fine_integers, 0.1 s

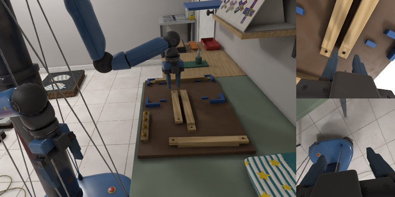R 278 -245 107, 15 0 -99, 0 -100 0, 94. L 418 379 81, 0 1 -100, -84 -55 0, 35. Base. Camera 689 -564 555, -35 80 -48, 93 36 -9
27820,-24461,10700,-31319,36,-2394,9400,41788,37904,8089,-27589,14918,37,3515,0,0,0

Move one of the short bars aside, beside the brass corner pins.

27816,-24458,10702,-31316,37,-2394,9400,42633,36156,8163,-26474,16964,89,3515,-3,-9,-1
